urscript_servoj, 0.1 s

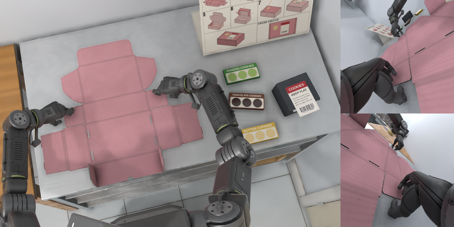R joints 34 25 -31 53 87 -62 -81, 568 -183 3, 7 20 -98, 33 92 21, 19, tips 14 18 90, 14 61 92, 5 37 62, -8 34 56, -18 33 50. L joints 33 23 -25 54 82 -65 -81, 567 184 3, 7 -20 -98, -33 92 -21, 18, tips 14 -18 91, 14 -61 91, 5 -37 62, -8 -34 56, -18 -33 50. Torso joints 798. Base. Camera 83 -89 1402, 28 -7 -96, -23 -97 0
servoj([0.6016, 0.4388, -0.5360, 0.9313, 1.5108, -1.0878, -1.4161]) # right
rq_move(196) # right
set_thumb([0.014, 0.018, 0.090]) # right
set_index([0.014, 0.061, 0.092]) # right
set_middle([0.005, 0.037, 0.062]) # right
set_ring([-0.008, 0.034, 0.056]) # right
set_little([-0.018, 0.033, 0.050]) # right
servoj([0.5754, 0.4006, -0.4311, 0.9341, 1.4245, -1.1369, -1.4192]) # left
rq_move(197) # left
set_thumb([0.014, -0.018, 0.091]) # left
set_index([0.014, -0.061, 0.091]) # left
set_middle([0.005, -0.037, 0.062]) # left
set_ring([-0.008, -0.034, 0.056]) # left
set_little([-0.018, -0.033, 0.050]) # left
set_torso([0.798])
set_base([0.000, 0.000, 0.0000])

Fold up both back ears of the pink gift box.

servoj([0.6018, 0.4305, -0.5401, 0.9325, 1.5043, -1.0812, -1.4088]) # right
rq_move(195) # right
set_thumb([0.013, 0.017, 0.091]) # right
set_middle([0.005, 0.037, 0.063]) # right
set_ring([-0.009, 0.034, 0.056]) # right
servoj([0.5779, 0.3914, -0.4351, 0.9311, 1.4185, -1.1304, -1.4146]) # left
rq_move(198) # left
set_middle([0.005, -0.037, 0.063]) # left
set_little([-0.017, -0.033, 0.050]) # left
set_base([0.000, 0.000, 0.0001])
